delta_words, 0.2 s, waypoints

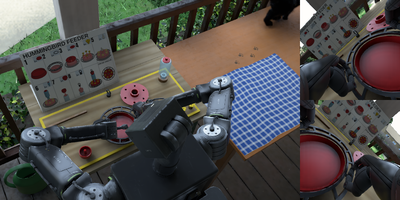R 43 1234 793, 1 100 0, -52 1 86, 0, tips 16 30 91, 16 44 92, 6 38 54, -8 36 48, -18 35 44. L -111 1234 700, 1 100 0, 51 -1 -86, 0, tips 15 -30 90, 16 -45 91, 6 -38 54, -8 -35 48, -18 -35 44. Base. Camera 1281, 7 81 59, 100 -8 0

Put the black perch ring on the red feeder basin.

R left 1 down 11 tipaway 0t501505498i500497498m500500500r500500501l500500500 L left 1 down 11 tipaway 0t501496497i500503498m500500500r500500499l500500500 B500500500
